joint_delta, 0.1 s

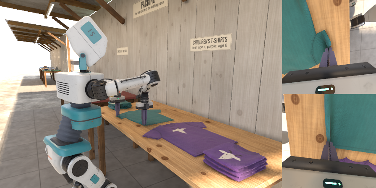R joints 104 28 -120 92 -78 67 -18, 487 -143 21, 0 0 -100, 97 -24 0, 4. L joints 98 38 -112 97 -85 73 -47, 477 188 20, 0 0 -100, -97 24 0, 4. Torso joints 293. Base. Camera -526 -1162 506, 68 71 -18, 72 -69 0

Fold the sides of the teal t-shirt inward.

R508508497539491496530497 L507522497541492502519497
